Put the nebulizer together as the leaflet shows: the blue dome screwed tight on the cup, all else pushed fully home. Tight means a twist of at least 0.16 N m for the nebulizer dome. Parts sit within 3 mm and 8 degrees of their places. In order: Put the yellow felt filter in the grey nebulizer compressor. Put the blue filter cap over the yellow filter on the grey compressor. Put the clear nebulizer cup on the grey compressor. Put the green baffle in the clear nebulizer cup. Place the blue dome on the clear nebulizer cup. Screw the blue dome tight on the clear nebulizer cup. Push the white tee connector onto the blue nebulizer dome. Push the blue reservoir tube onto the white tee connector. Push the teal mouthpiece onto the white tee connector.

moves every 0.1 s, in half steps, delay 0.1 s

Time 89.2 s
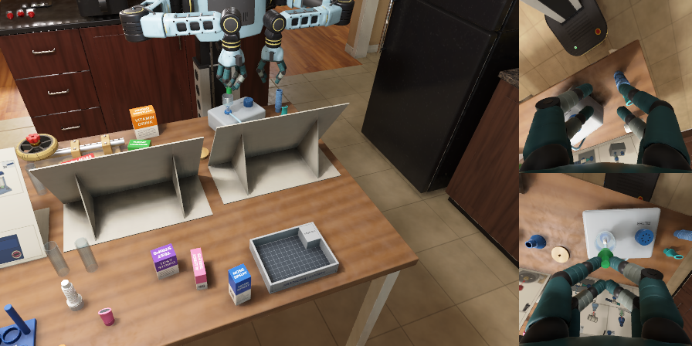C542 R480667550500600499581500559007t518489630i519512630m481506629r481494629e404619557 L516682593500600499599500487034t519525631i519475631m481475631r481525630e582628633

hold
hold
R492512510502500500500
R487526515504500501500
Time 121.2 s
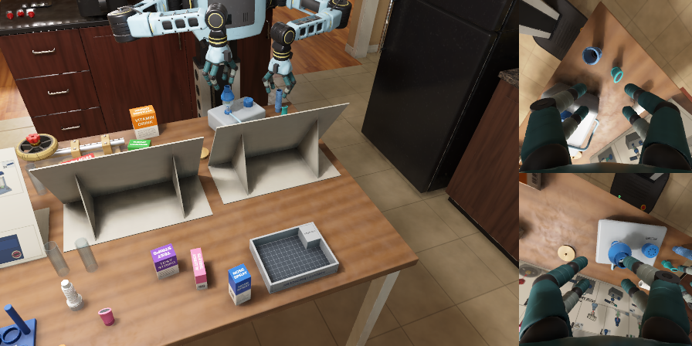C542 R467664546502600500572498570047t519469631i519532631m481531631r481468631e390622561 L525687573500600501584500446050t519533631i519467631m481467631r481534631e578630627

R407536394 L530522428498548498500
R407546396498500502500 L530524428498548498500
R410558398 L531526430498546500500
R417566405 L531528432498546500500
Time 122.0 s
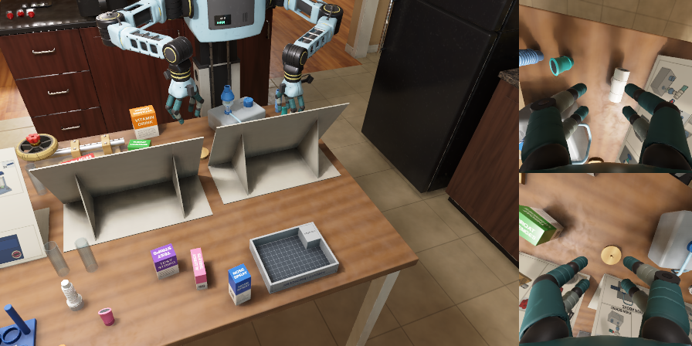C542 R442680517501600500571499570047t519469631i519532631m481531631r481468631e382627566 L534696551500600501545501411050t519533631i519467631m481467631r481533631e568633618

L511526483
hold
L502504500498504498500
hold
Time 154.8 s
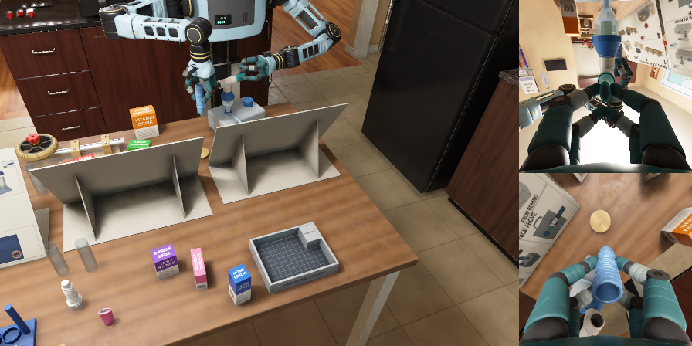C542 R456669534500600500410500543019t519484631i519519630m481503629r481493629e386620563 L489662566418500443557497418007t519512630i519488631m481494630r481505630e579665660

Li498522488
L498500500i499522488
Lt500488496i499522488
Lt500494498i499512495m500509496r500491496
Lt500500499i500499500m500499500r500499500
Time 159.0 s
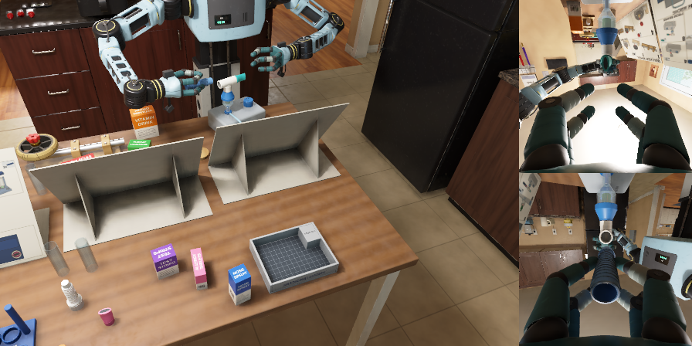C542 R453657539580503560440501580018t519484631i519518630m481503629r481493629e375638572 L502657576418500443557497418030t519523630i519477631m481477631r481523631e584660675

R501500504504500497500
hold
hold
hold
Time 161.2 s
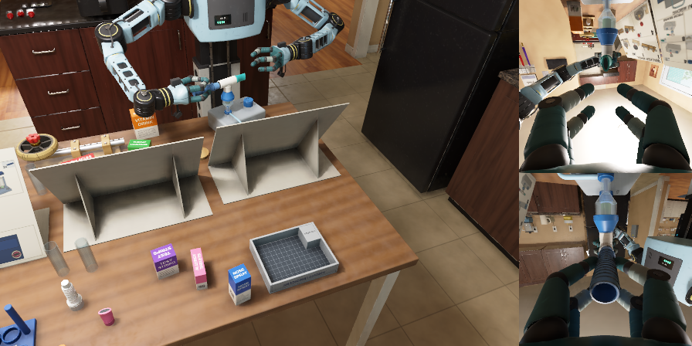C542 R458664543580502559441500580018t519484631i519518630m481503629r481493629e375639572 L503657576418500443557497418030t519523630i519477631m481477631r481523631e584660675

R517498515
R520498516
R520498518
R517496515
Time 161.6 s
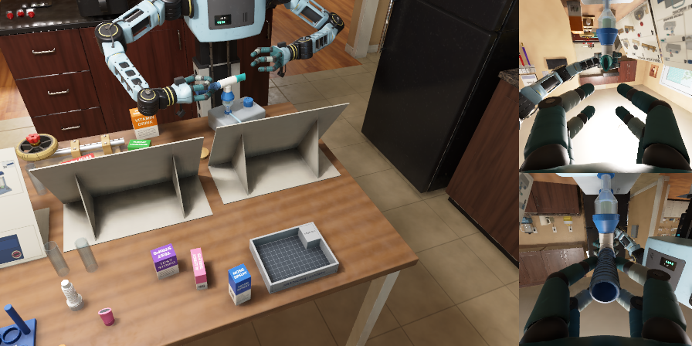C542 R461664545580502560440500580018t519484631i519518630m481503629r481493629e375639572 L503657576418500443557497418030t519523630i519477631m481477631r481523631e584660675

R513496512
R508496509500502500500
hold
hold
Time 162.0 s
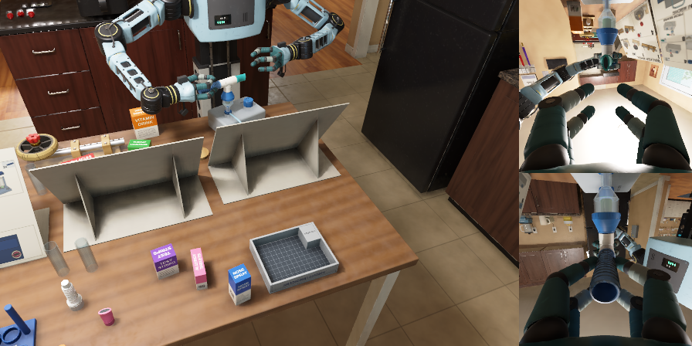C542 R462664546581502559441500581018t519484631i519518630m481503629r481493629e375639572 L502657576418500443557497418030t519523630i519477631m481477631r481523631e584660675

hold
hold
R500498502
R498500502
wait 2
R500500502
hold
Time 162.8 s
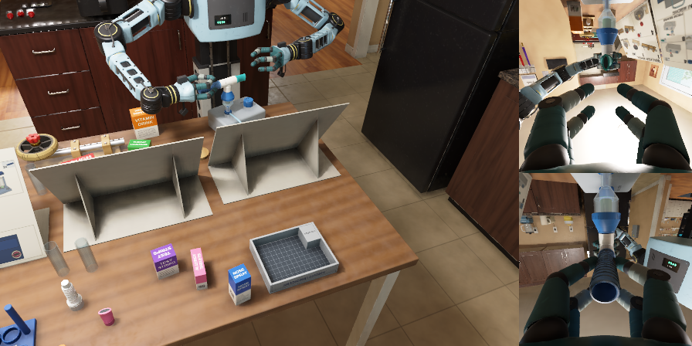C542 R462664546581502559441500581018t519484631i519518630m481503629r481493629e375639573 L503657576418500443557497418030t519523630i519477631m481477631r481523631e584660675

hold
Rt500512495i500482492m500485491r500515492
Rt500504499i500494498m500495498r500505498
Rt500499500i500501500m500501500r500499500
Rt500497500i500503500m500503500r500497500
Rt500495500i500504500m500505500r500495500
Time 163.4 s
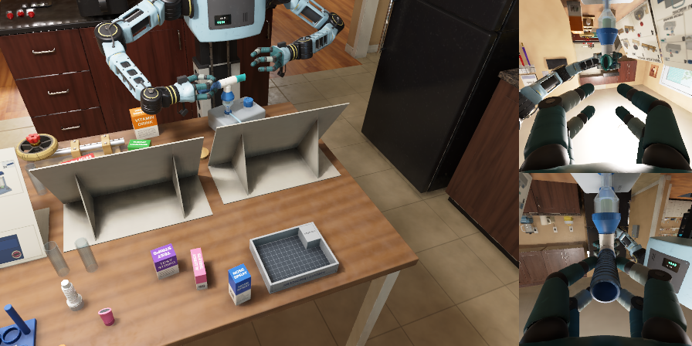C542 R462664546581502559441500581023t519482631i519521630m481505630r481491630e375639573 L503657576418500443557497418030t519523630i519477631m481477631r481523631e584660675

Rt500486500i500515501m500521501r500483501
Rt500489500i500513501m500521501r500483501
Rt500494500i500507501m500518501r500486501
Ri500498500
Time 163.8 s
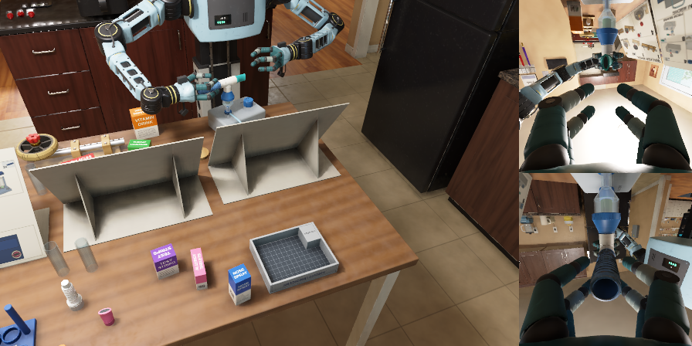C542 R462664546581502559441500581046t519470631i519532631m481524631r481475631e375639573 L503657576418500443557497418030t519523630i519477631m481477631r481523631e584660675

Rr500496500
Ri500497500
hold
Rm500501500
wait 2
R487498495
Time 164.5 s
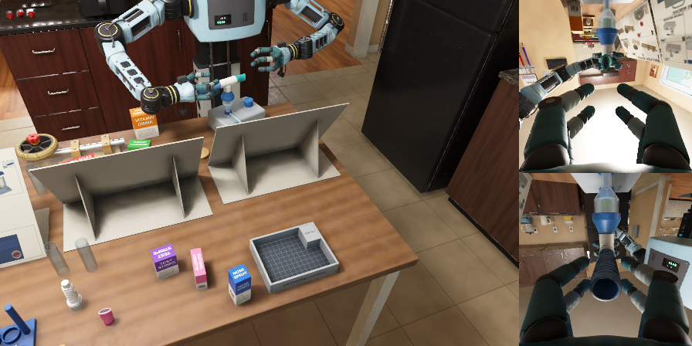C542 R462664546581502559441500581042t519471631i519529631m481529631r481471631e375639573 L503657576418500443557497418030t519523630i519477631m481477631r481523631e584660675

R474498483
R457498470
R445498462
R438498458
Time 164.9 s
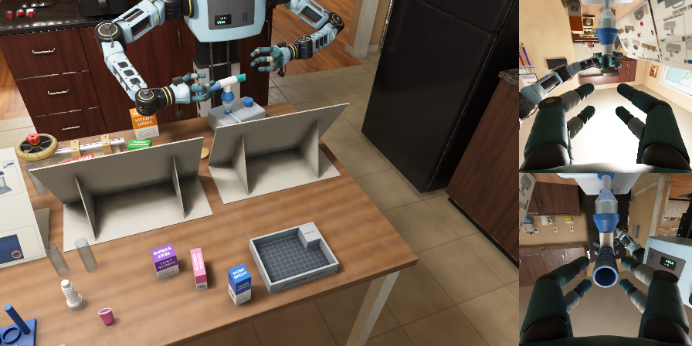C542 R457664542581502559441500581042t519471631i519529631m481529631r481471631e375639572 L503657576418500443557497418030t519523630i519477631m481477631r481523631e584660675

R438494456
R443482461
R452470467
R463466477
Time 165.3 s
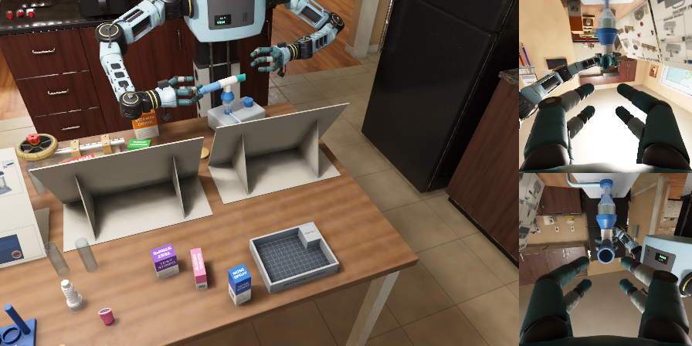C542 R447662535581502559441500581042t519471631i519529631m481529631r481471631e376639571 L503657576418500443557497418030t519523630i519477631m481477631r481523631e584660675

R472470483
R484480491
hold
hold
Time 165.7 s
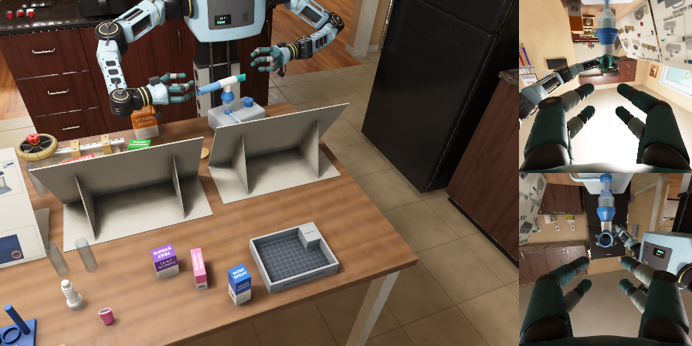C542 R444658532581502559441500581042t519471631i519529631m481529631r481471631e377638571 L503657576418500443557497418030t519523630i519477631m481477631r481523631e584660675

hold
hold
hold
hold
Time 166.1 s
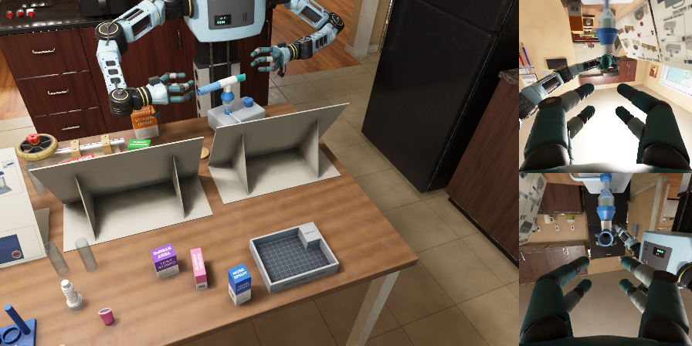C542 R444658532581502559441500581042t519471631i519529631m481529631r481471631e377638571 L503657576418500443557497418030t519523630i519477631m481477631r481523631e584660675

hold
R500498502
hold
hold
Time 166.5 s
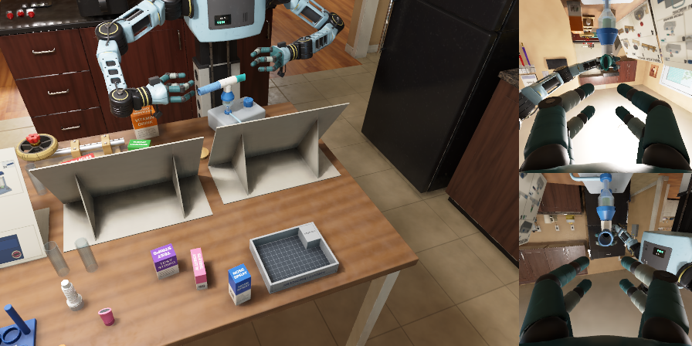C542 R444658532581502559441500581042t519471631i519529631m481529631r481471631e377638571 L503657576418500443557497418030t519523630i519477631m481477631r481523631e584660675

done
